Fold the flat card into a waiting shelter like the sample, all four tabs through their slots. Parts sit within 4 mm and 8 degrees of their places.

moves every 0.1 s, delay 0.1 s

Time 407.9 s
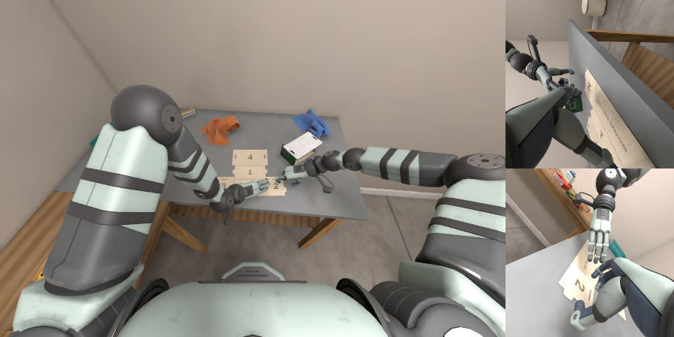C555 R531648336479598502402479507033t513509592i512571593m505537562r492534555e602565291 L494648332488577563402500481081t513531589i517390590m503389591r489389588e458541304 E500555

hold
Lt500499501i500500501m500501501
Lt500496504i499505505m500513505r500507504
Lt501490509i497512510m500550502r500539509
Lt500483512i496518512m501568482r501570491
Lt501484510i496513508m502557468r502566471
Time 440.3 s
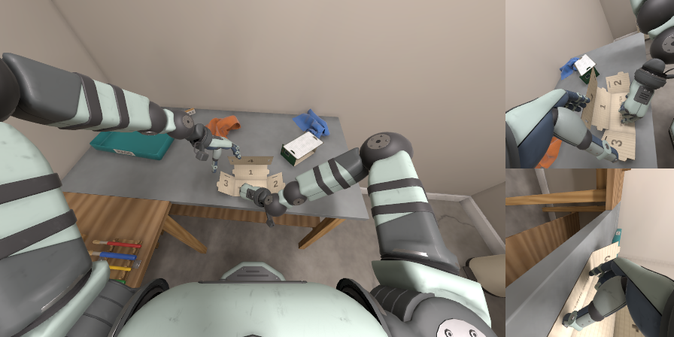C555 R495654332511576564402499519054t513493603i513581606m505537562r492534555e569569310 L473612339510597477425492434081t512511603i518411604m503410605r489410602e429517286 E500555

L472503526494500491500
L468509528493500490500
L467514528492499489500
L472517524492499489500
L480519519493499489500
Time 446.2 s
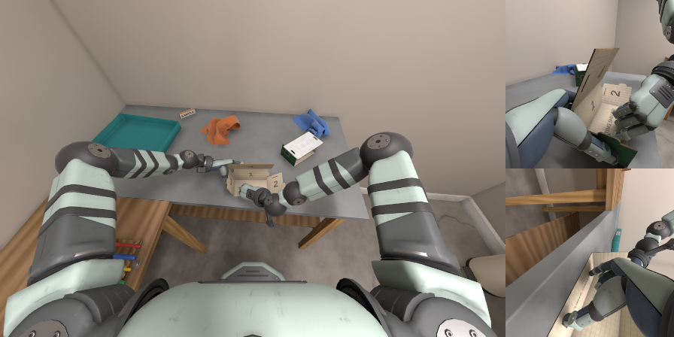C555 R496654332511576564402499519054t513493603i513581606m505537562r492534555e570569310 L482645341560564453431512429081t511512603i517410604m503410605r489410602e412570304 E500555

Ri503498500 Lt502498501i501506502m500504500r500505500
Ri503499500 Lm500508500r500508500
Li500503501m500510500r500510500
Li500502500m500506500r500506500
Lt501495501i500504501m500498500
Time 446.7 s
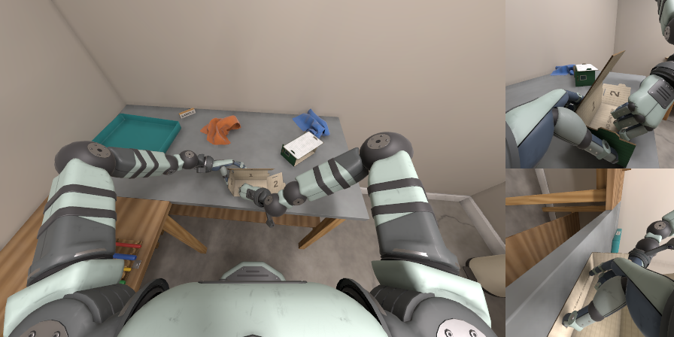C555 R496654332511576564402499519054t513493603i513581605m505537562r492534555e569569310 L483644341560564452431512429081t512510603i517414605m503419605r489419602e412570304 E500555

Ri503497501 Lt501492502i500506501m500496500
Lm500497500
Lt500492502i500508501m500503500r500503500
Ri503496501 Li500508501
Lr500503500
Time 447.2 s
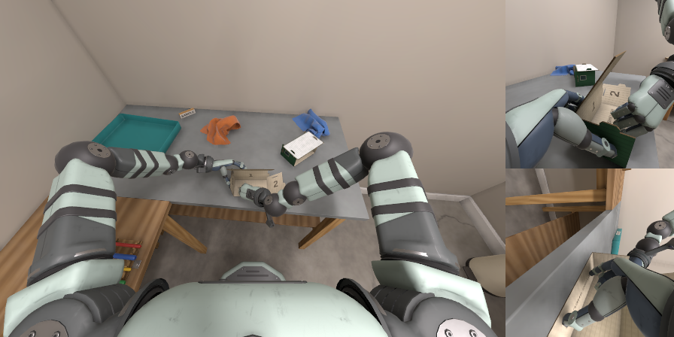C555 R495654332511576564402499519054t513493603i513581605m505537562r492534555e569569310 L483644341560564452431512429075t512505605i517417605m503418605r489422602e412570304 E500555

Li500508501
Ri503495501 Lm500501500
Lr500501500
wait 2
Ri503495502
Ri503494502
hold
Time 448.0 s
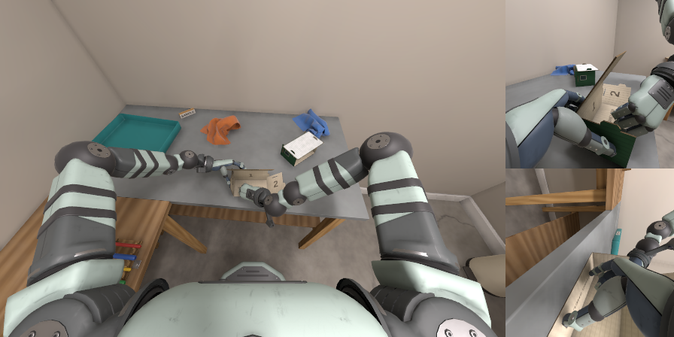C555 R495654332511576564402499519054t513493603i513580606m505537562r492534555e569569310 L482644341560564452431512429073t512504605i517418605m503420605r490424602e412570304 E500555

hold
Ri503496501
hold
Ri503497500
Ri503498500
hold
Ri503498501
Li501508501
hold
Lt499496501
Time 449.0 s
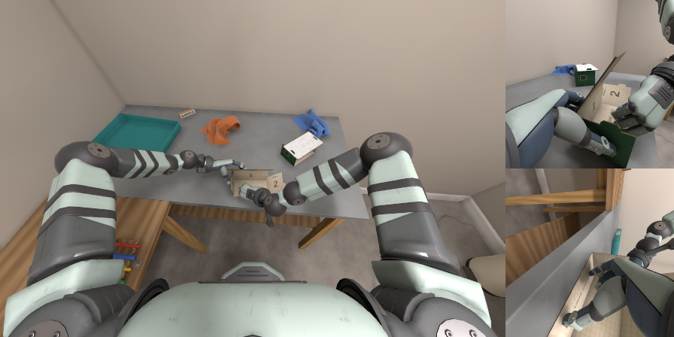C555 R495654332511576564402499519053t513493603i513581606m505537562r492534555e569569310 L482644341560564452431512429073t512505605i517418605m503420605r490424602e412570304 E500555

hold
Ri503498500
Ri503499500
Lt500496501
hold
Ri503498501
hold
Ri503497501
Lt501496501
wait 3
Li500508501
Lt500497501i500507501
Lt500499500i500503500
Lt500501500i500499500
Lm500499500r500499500
Lt500501500i500499500m500498500r500498500
Ri503497501 Lt500501500
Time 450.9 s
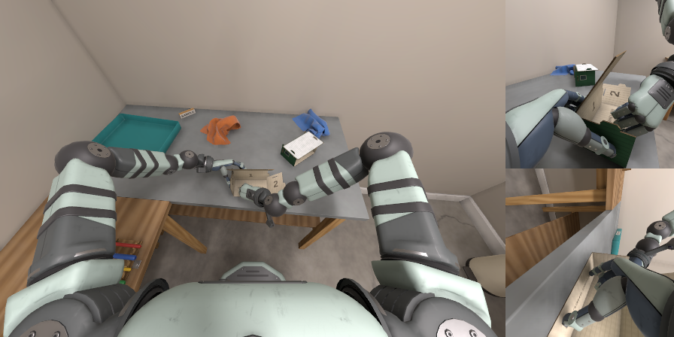C555 R496654332511576564402499519054t513493603i513581606m505537562r492534555e569569310 L482644341560564452431512429075t511505605i517416605m503420605r489424602e412570304 E500555

Lt500502499i500498500m500497500r500497500
Lt501503499i501498500m500493500r500494500
Lt501503499i501497500m500492500r500491500
Lt501503499i501496499
Li501496499r500492500
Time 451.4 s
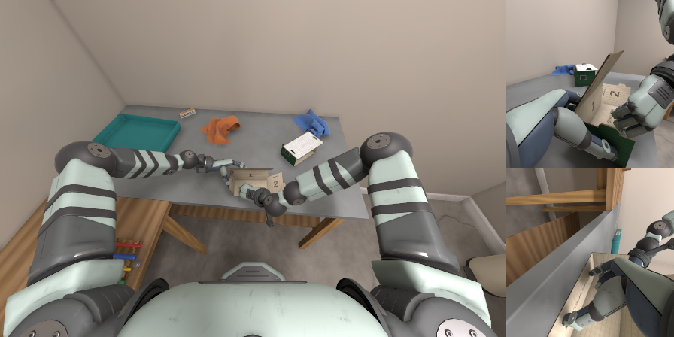C555 R496654332511576564402499519054t513493603i513581606m505537562r492534555e569569310 L482645341560564452431512429081t512509603i518411604m503411605r489415602e412570304 E500555

Li501497499r500495500
Lt501501500i500500501r500497500
hold
hold
hold
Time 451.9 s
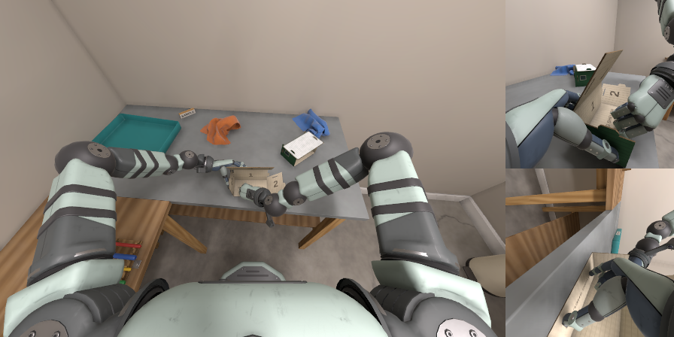C555 R495654332511576564402499519054t513493603i513581606m505537562r492534555e569569310 L483644341560564452431512429081t513511603i518411604m503410605r489410602e412570304 E500555

Ri503498501
R502499499
R503492498500499499500t502503502i502496501
R506483492500498501500t499507500i499495497e513490496 L501499500
R512477484500498504500t497510495i497495491e525489492 L502499500
R521476480501498506500t498508493i498494487e536494486 L503499501
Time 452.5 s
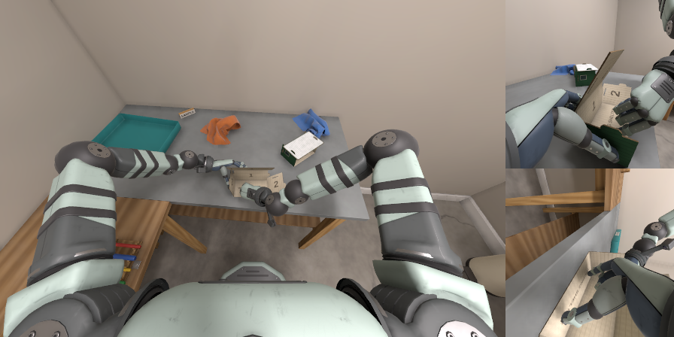C556 R497650329509577563401498517046t514497604i514576605m505537562r492534555e575566307 L483645341560564452431512429081t513511603i518412605m503410605r489410602e412570304 E500555

R528478481501497507500i499500493 L503499501
R534481489500497508500t499504493i500499494 L503499502
R538485498498497509500t499504499i500498500 L503499502
R539489503495497509500t500515498i501486497m500500498r500500498 L502500501
R536492505493497508500t500501498i500499499m500500501r500500501
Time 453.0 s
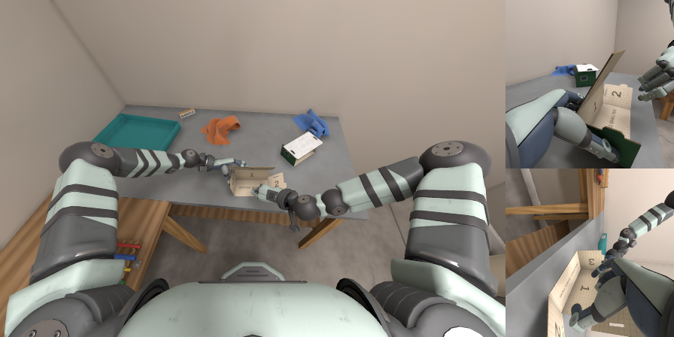C555 R513639324495578562402484512035t512507596i513571595m505537562r492534555e601562292 L484644342560564452431512429081t513511603i518412605m503410605r489410602e413571305 E500555

R529496506493497506500t501504499i501497499m500500499r500500499 L499500499
R520501505493497505500t500496497i500504498m500500501r500500501
R514506506494497505500t500497498i500504499
R512510507494497504500i499504500
R509514508494498503500
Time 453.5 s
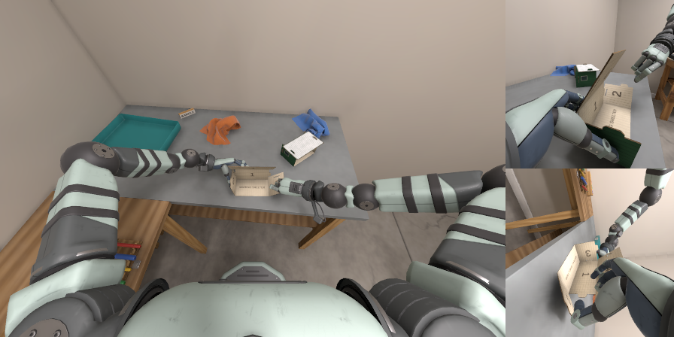C555 R526640328483584552404474509031t513509593i513569592m505537562r492534555e609561282 L484645343560564452431512429081t513511603i518412605m503410605r489410602e413571305 E500555

R506517508495498502500
R503512505497499502500
R500505501
R499500499500500500500
hold
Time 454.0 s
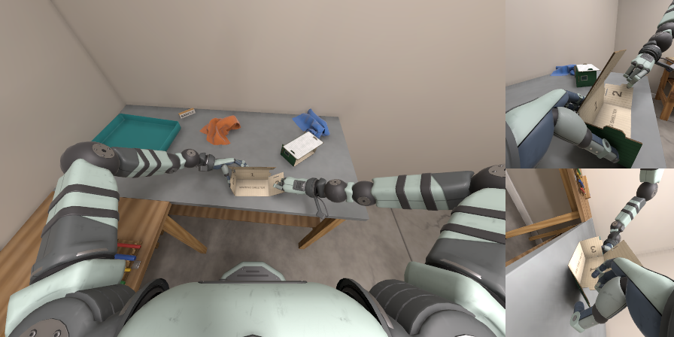C555 R528646330479586546404472509033t513508592i512571593m505537562r492534555e608563284 L483645342560564452431512429081t513511603i518412605m503410605r489410602e412571304 E500555

R500499499
hold
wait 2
L499500498
hold
hold
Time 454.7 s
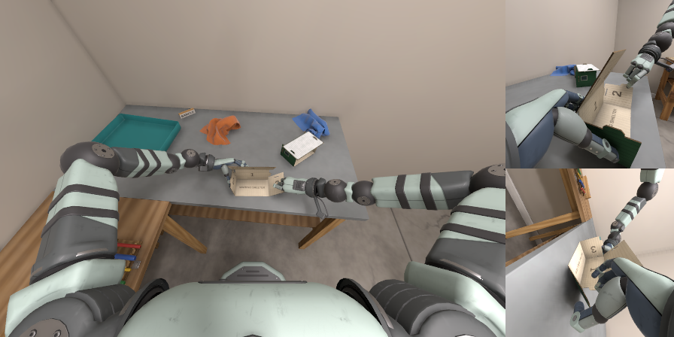C555 R528646330479586546404472509033t513508592i512571593m505537562r492534555e608563284 L483645342560564452431512429081t513511603i518412605m503410605r489410602e412571305 E500555

L500499499
R498500500
R494502501
R490504502500501500500
R486505501
R484502500
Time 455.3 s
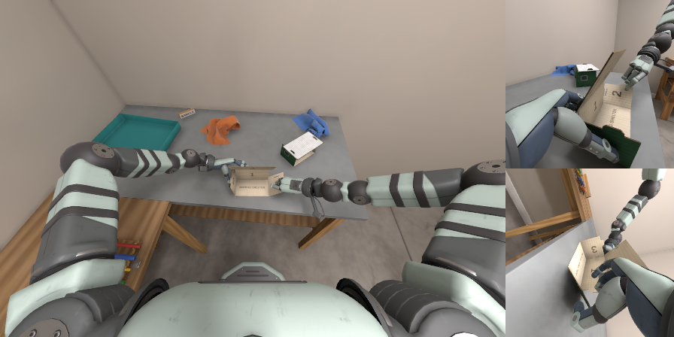C555 R524647331479586546404472510033t513508592i512571593m505537562r492534555e605564288 L483645342560564452431512429081t513511603i518412605m503410605r489410602e412571305 E500555

R484494499
R485488498503500500500e494500505
R485487499509502502500 L500498499
R485489499513504503500 L501498500
R485491499513505503500 L502498500
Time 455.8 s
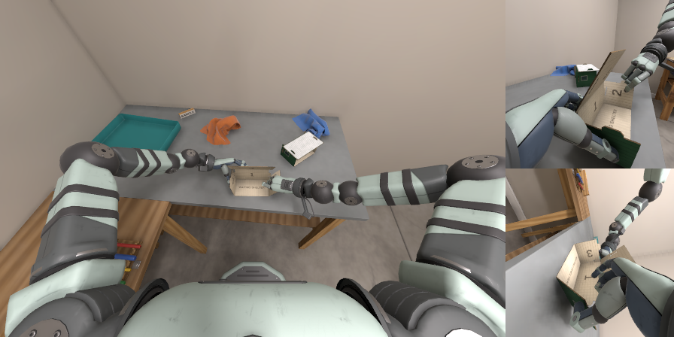C555 R516642332479580556405469509033t513508592i512571593m505537562r492534555e603566291 L484644343560564452431512429081t513511603i518412605m503410605r489410602e413571305 E500555

R486493499511504503500 L502499500
R487495499508502503500 L502498500
R489497499505501503500
R492498499503501503500
R492499499
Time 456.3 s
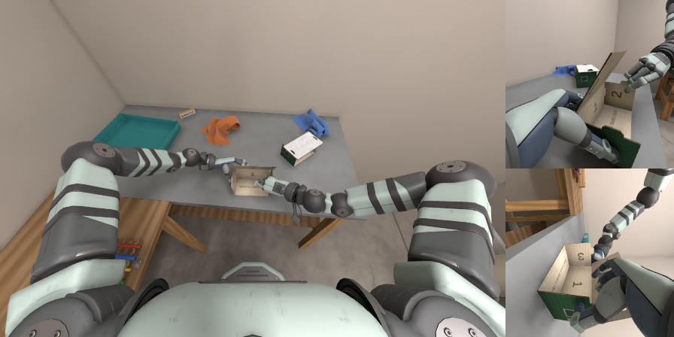C555 R509640332478571567408463509033t513508592i512571593m505537562r492534555e600573293 L484644343560564452431512429081t513511603i518412605m503410605r489410602e413571305 E500555

R491499499t501499500
R492500499
R495500499
hold
Lt501498501
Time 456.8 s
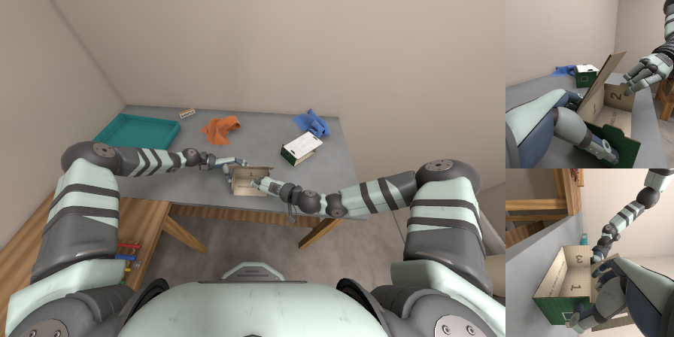C555 R506640332478571567408462509035t513507592i512571593m505537562r492534555e598574295 L484644343560564452431512429081t512512603i518412605m503410605r489410602e413571305 E500555

hold
Rt500501500
Rt501501500
hold
R498499500500502500500
R497499500 Lt502498501
R497500499500501500500t500501500
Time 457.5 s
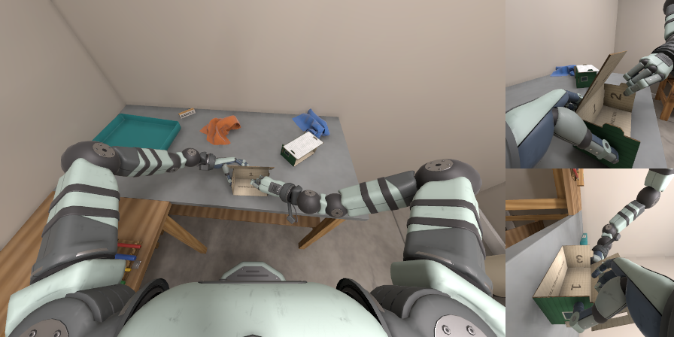C555 R506640332479571567408462511034t514507592i512571593m505537562r492534555e597575296 L484644343560564452431512429081t512511603i518412605m503410605r489410602e413571305 E500555

R501500498
R509499496
R515498489501500498500
R514499477502501494500
R506502472502502489500t499499500 Lt499500500
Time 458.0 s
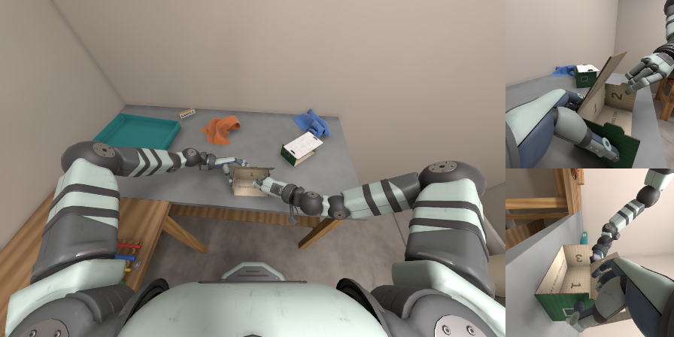C555 R510640329481571568407465511033t513508592i512571593m505537562r492534555e601574292 L484644343560564452431512429081t514510604i518412605m503410605r489410602e413571305 E500555

R493506477501501485500 Lt499501500
R487506486501500486500
R491503494 L499500500
hold
hold
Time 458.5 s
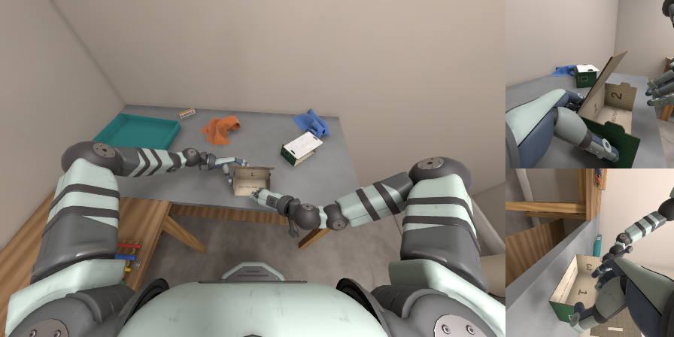C555 R508642321495572569402482511034t512507592i512571593m505537562r492534555e596575297 L485644343560564452431512429081t513510603i518412605m503410605r489410602e414571305 E500555

L501499498500500500500
hold
R498500499500500499500
R488503500500500497500e486500510 L492498504500501500500
R475506500500500494500e469499521 L484496510500502500500
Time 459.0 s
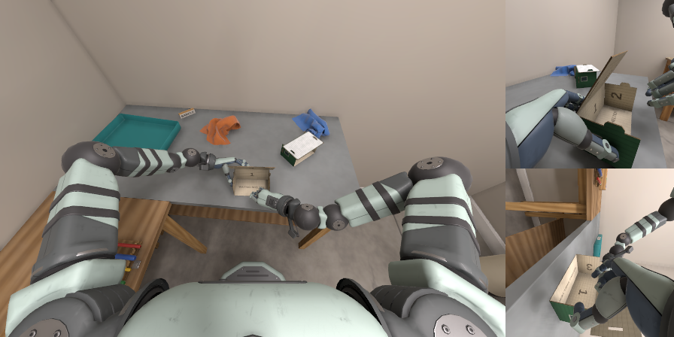C555 R507642321496572569402483511034t512507592i512571593m505537562r492534555e593575299 L484644343560564452430512429081t513510603i518412605m503410605r489410602e413571305 E500555

R472510499500499492500 L482491514503505503500
R475512500500499491500 L484486516506508507500
R483516507501500492500 L489480515509510509500
R490520517502500493500 L494477513511510510500
R496520520501500496500 L500477510512511510500
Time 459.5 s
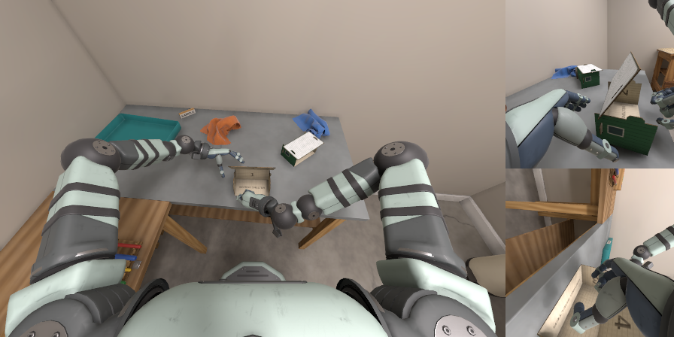C555 R496649324506571570401497511034t512507592i512571593m505537562r492534555e575573308 L476638351547574452421511440081t513510603i518412605m503410605r489410602e417565306 E500555

R500517518 L505478507512512510500
R501513511e499510500 L508479504512513510500
R501509504 L510479502512513509500
R501506501 L511480500512513508500
R501505499 L512483499513513508500
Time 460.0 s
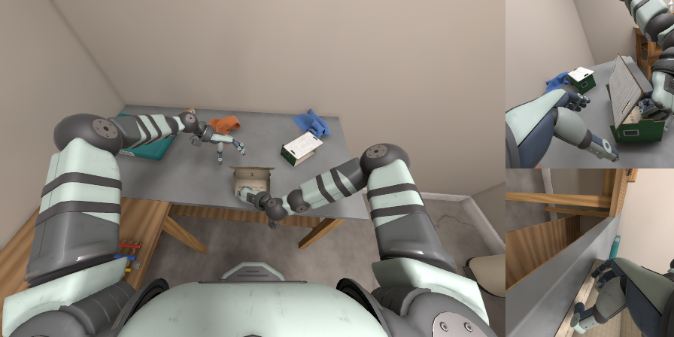C555 R495656331507571570401499511034t511508592i512571593m505537562r492534555e573577308 L478627355523590463408507462081t513510603i518412605m503410605r489410602e426551307 E500555

R501505499t502500501 L514487497513512507500
Rt503500501 L516489495512511506500
L518490492512511505500
Rt504500501i501501500 L520491488512511505500
R501505499 L521493485512511504500
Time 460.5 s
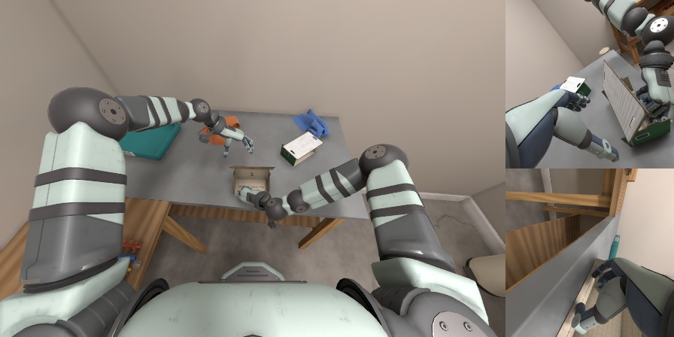C555 R495656332507571571401499511033t510508592i512571593m505537562r492534555e573577309 L486621354505598482401503484081t513510603i518412605m503410605r489410602e439538304 E500555

Rt505499501 L520496483511510503500
Ri501500501 L519500478510508502500
L517503472508506501500e515482488
Rt506499502 L510507473
L503510479501501500500
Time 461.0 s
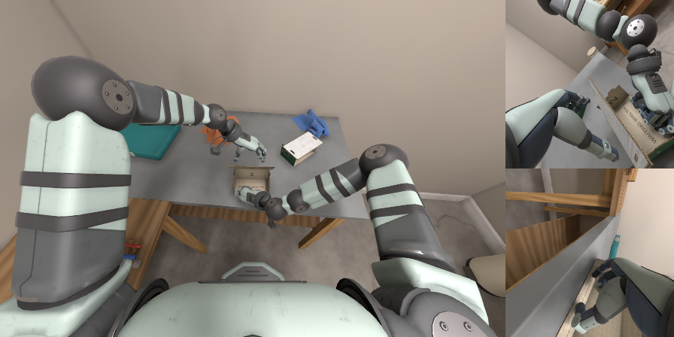C555 R494656332507570571401499511033t511508592i512571593m505537562r492534555e572577309 L496620343500600500400500499081t513510603i518412605m503410605r489410602e448528298 E500555

Rt507499502 L499513486
L499514488
L499514490
Rt508499501 L500513493
R501502498 L500512496
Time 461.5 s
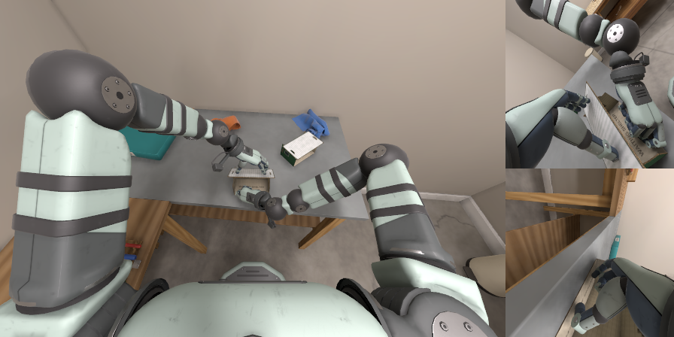C555 R495656332507570571401499511033t511508592i512571593m505537562r492534555e572577309 L496627336500600500400500499081t513510603i518412604m503410605r489410602e450529299 E500555

R501498496 L499510497
R500494484t508499501i501501500 L499508497
R500491469 L500506497
R499491461497500503500i500500499e504505497 L500504497
R500492461492500506500t496499501i499501501e510507497 L500503498i499498499
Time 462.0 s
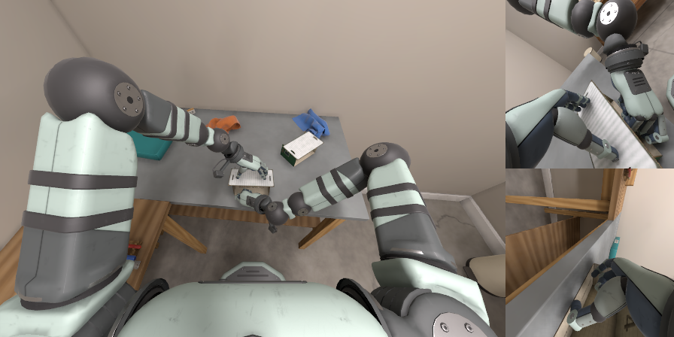C555 R495653323507571570401499510035t519507593i514572593m505537562r492534555e573577308 L496632335500600500400500499081t513510603i518411604m503410605r489410602e450530299 E500555

R500494470490500507500t494496504i499504505 L500505498
R501496480490499506500t494493508i499508509 L500506498
R501498489493499504500t499491510i500510511 L499506498i500498500
Rt500491507i500510506 L499506498
R500500498499500500500t501490502i501508501 L500506498i501499500
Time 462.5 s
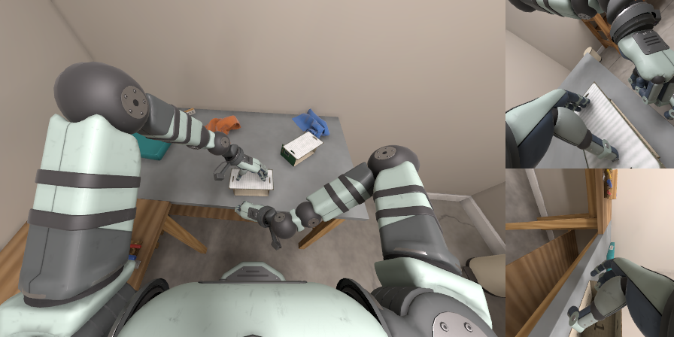C555 R495652311499581558401491511049t514498603i512583604m505537562r492534555e577576307 L496635334500600500400500499081t513510603i517411604m503410605r489410602e450532300 E500555

Rt499493500 L500505498
L499506498
L500506498500501501500
L500506498
L500506498499500502500
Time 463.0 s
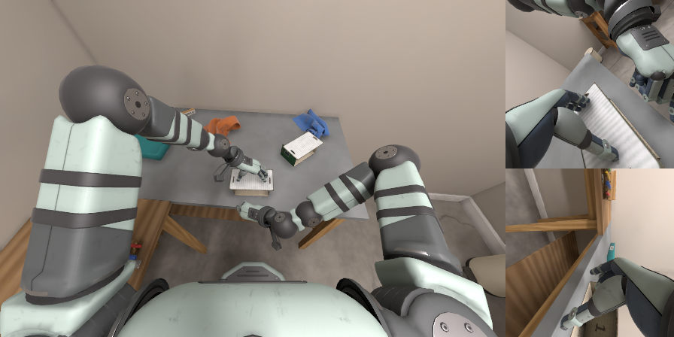C555 R495652311499582558401491511058t513490603i513585605m505537562r492534555e577576307 L496636335502600501400502500081t513510603i518411604m503411604r489410602e450533301 E500555

hold
hold
Lm501499502
hold
R501500500
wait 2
Lm501499501
Lt499500500
R500500498499500501500 L500505498
R500497493493499501500 L499497498
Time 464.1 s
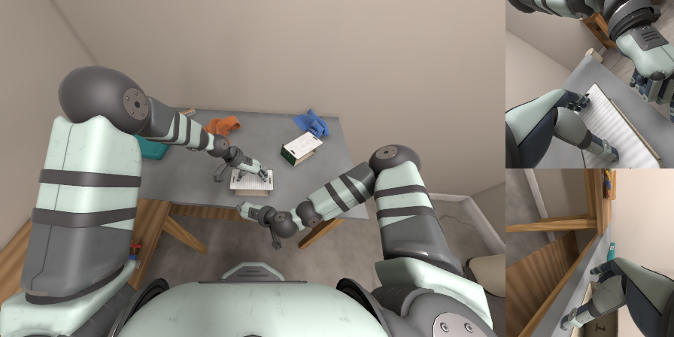C555 R495652312499582558401491511059t513490603i513585605m505537562r492534555e578576307 L496635335502600501400502499081t513510603i518411604m503410605r489410602e450533302 E500555

R499494487486498502500 L498487498
R499492483483498502500 L490471500502499500500
R499492481482499502500 L477461501504498496500m500501499
R498492481481499501500e501479498 L468463502504498494500t501500500m499501499
R498493483482498501500e503485497 L464472502503499495500
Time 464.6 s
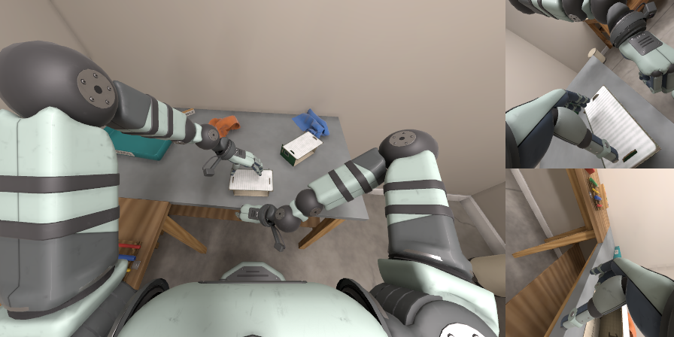C555 R494649302494595531401491510059t513490603i513585605m505537562r492534555e576563307 L488621335506600505400506497081t512510603i518411604m504410606r489410602e442523294 E500555

R499496490488499501500 L461481504502499496500
R500498496495500501500 L462488504502499498500
L475494502
L491498500
L500499499500500500500
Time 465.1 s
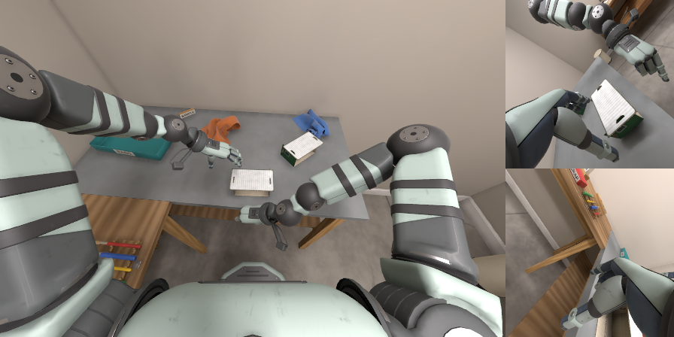C555 R494648299493598520401491511059t513490603i513585605m505537562r492534555e578561306 L473616337510599508401510496081t513510603i518411604m503410605r489410602e432521290 E500555

hold
hold
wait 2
R499500499
hold
hold
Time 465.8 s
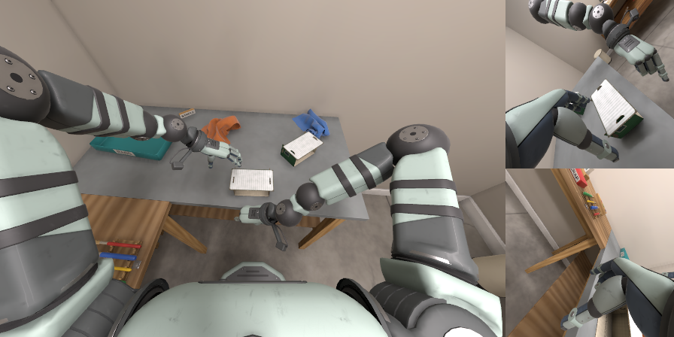C555 R494648299493598520401491510059t513490603i513585605m505537562r492534555e577561306 L474616337510599507401510496081t513510603i518411604m503410605r489410602e432521290 E500555

hold
hold
hold
hold
hold
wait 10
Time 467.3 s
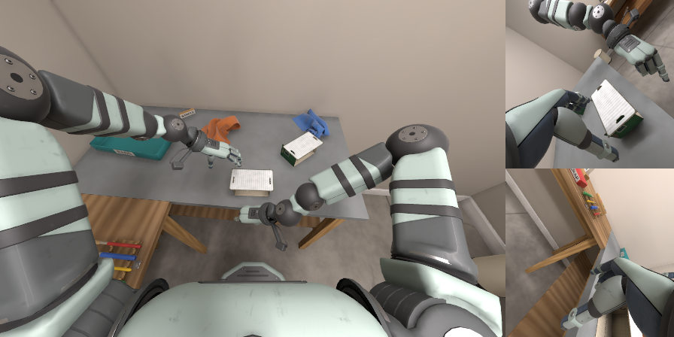C555 R494648299493598520401491510059t513490603i513585605m505537562r492534555e577561306 L474616337510599507401510496081t513510603i518411604m503410605r489410602e432521290 E500555

hold
hold
hold
hold
hold
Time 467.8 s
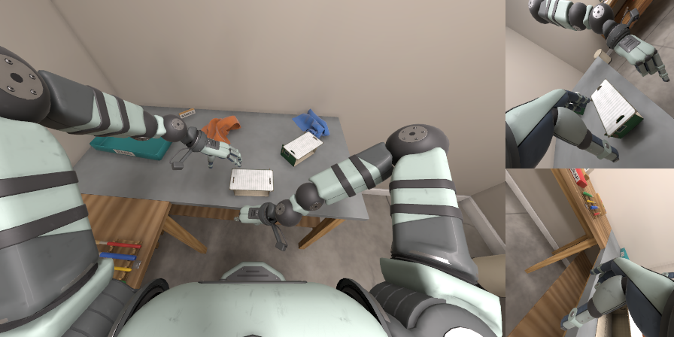C555 R494648299493598520401491510059t513490603i513585605m505537562r492534555e577561306 L474616337510599507401510496081t513510603i518411604m503410605r489410602e432521290 E500555

hold
hold
hold
hold
hold
